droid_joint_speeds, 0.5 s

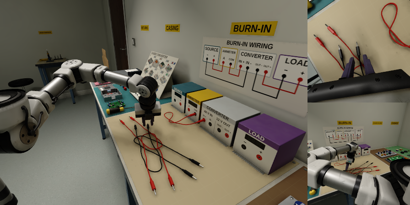R joints -48 103 90 118 95 95 -126, 705 -23 45, 19 28 -94, 84 -55 1, 26. Torso joints 578. Base. Camera 307 -539 466, 58 69 -43, 76 -65 -2

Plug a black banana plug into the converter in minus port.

[-0.10, -0.05, 0.06, -0.07, 0.10, -0.10, 0.24, 0.76, 0.000, 0.000, 0.000, 0.000]
